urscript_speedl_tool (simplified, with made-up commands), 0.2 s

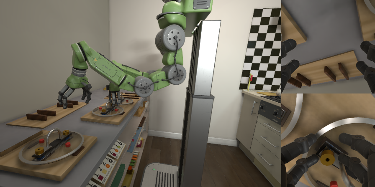R -176 279 914, 2 100 1, 48 0 -88, 32, tips 19 -24 147, 18 24 147, -18 24 147, -18 -24 146. L -320 194 642, -28 94 20, -57 0 -82, 96, tips 18 56 146, 18 -56 146, -18 -55 147, -18 56 147. Base. Camera 344, 1 22 98, 100 -3 0

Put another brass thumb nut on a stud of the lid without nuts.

right: speedl(in_tool([0.002, -0.006, -0.092, 0.00, 0.00, 0.00]), a=5)
right: rq_move(191)
right: set_thumb([0.000, 0.000, 0.000])
right: set_index([0.000, 0.000, 0.000])
right: set_middle([0.000, 0.000, 0.000])
right: set_ring([0.000, 0.000, 0.000])
left: speedl(in_tool([0.000, 0.000, 0.000, 0.00, 0.00, 0.00]), a=5)
left: rq_move(61)
left: set_thumb([0.000, 0.000, 0.000])
left: set_index([0.000, 0.000, 0.000])
left: set_middle([0.000, 0.000, 0.000])
left: set_ring([0.000, 0.000, 0.000])
set_base([0.000, 0.000, 0.00])
